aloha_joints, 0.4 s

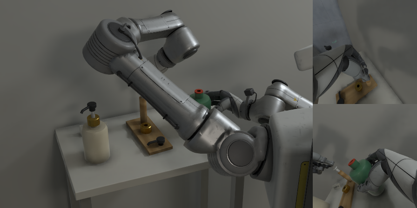R joints 53 10 -49 106 -163 50 -66, 512 295 78, -5 96 -26, 100 5 0, 71, tips 11 7 134, 26 93 135, 7 94 135, -11 95 131. L joints -39 132 42 108 -101 89 -33, 529 476 157, 42 11 -90, 19 -98 -3, 0, tips 18 -42 122, 19 -60 123, 7 -47 75, -11 -44 67. Torso joints 581. Camera -927 378 952, 86 3 -51, 2 -100 -3
[-0.680, 2.309, 0.739, 1.891, -1.763, 1.545, -0.569, 0.00, 0.018, -0.042, 0.122, 0.019, -0.060, 0.123, 0.007, -0.047, 0.075, -0.011, -0.044, 0.067, 0.925, 0.173, -0.847, 1.847, -2.840, 0.871, -1.149, 0.68, 0.011, 0.007, 0.134, 0.026, 0.093, 0.135, 0.007, 0.094, 0.135, -0.011, 0.095, 0.131, 0.581]

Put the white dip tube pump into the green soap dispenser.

[-0.655, 2.293, 0.764, 1.875, -1.753, 1.585, -0.610, 0.00, 0.018, -0.048, 0.119, 0.020, -0.053, 0.120, 0.007, -0.047, 0.071, -0.011, -0.045, 0.063, 0.926, 0.173, -0.846, 1.848, -2.840, 0.871, -1.149, 0.54, 0.011, 0.037, 0.131, 0.024, 0.076, 0.134, 0.006, 0.085, 0.134, -0.010, 0.090, 0.131, 0.580]
